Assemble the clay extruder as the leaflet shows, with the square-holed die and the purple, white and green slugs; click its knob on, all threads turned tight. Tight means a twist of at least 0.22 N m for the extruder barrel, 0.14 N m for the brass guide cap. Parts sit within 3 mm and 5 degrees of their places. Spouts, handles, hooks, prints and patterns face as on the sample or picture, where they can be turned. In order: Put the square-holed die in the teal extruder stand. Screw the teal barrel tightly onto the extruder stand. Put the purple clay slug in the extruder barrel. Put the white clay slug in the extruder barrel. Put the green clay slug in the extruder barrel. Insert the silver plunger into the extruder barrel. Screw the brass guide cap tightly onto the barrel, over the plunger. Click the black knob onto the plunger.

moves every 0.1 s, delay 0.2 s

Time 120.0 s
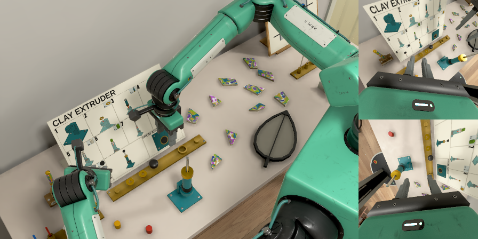C551 R489758443501600499439501580050e558676501 L445749411508571570599500489020e475748294

R486548518501498501500
R489550515500498501500
R491551512500499501500
R493548509500499501500
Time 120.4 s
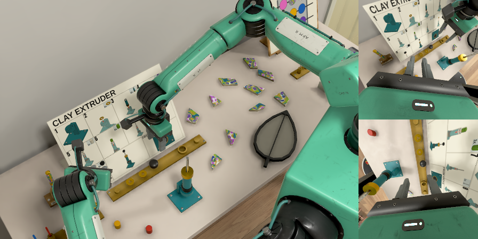C551 R482779452501600500437501578050e555688500 L445749411508571570599500489020e475749294

R496542506500498501500
R499531503
R500519501
R501508500
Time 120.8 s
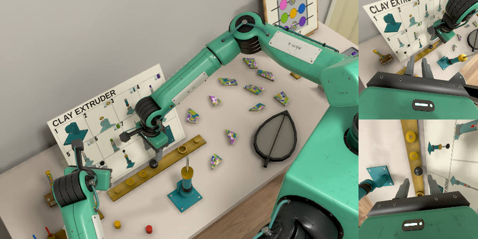C551 R479799455501600499436501577050e552702497 L445749411508571570599500489020e475748294

R501502500
hold
hold
R501503500
R501509499
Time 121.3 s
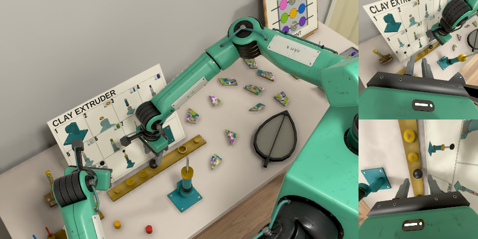C551 R478803456500600500436500577050e552706496 L446749411508571570599500489020e475748294

R501518499
R501523499501500500500
R501520500
R502513500
